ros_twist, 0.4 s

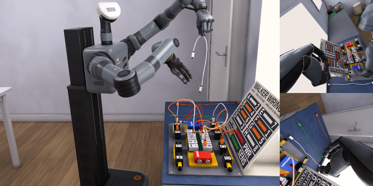R 481 -28 264, 64 -16 -75, 2 98 -19, 31, tips 17 23 124, 26 70 124, 6 70 124, -15 70 121. L 563 47 483, 0 0 -100, -53 85 0, 0, tips 18 -39 108, 24 -50 109, 6 -45 63, -14 -43 56. Base. Camera 609 -1358 623, -26 92 -30, 97 26 -5

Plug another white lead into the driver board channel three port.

right_twist: {linear: {x: 0.066, y: 0.036, z: -0.009}, angular: {x: 0.00, y: 0.00, z: 0.00}}
right_gripper: {position: 0.031}
right_thumb: {thumb_x: 0.000, thumb_y: 0.000, thumb_z: 0.000}
right_index: {index_x: 0.000, index_y: 0.000, index_z: 0.000}
right_middle: {middle_x: 0.000, middle_y: 0.000, middle_z: 0.000}
right_ring: {ring_x: 0.000, ring_y: 0.000, ring_z: 0.000}
left_twist: {linear: {x: -0.057, y: -0.115, z: 0.000}, angular: {x: 0.00, y: 0.00, z: 0.00}}
left_gripper: {position: 0.000}
left_thumb: {thumb_x: 0.000, thumb_y: 0.000, thumb_z: 0.000}
left_index: {index_x: 0.000, index_y: 0.000, index_z: 0.000}
left_middle: {middle_x: 0.000, middle_y: 0.000, middle_z: 0.000}
left_ring: {ring_x: 0.000, ring_y: 0.000, ring_z: 0.000}
cmd_vel: {linear: {x: 0.000, y: 0.000}, angular: {z: 0.000}}
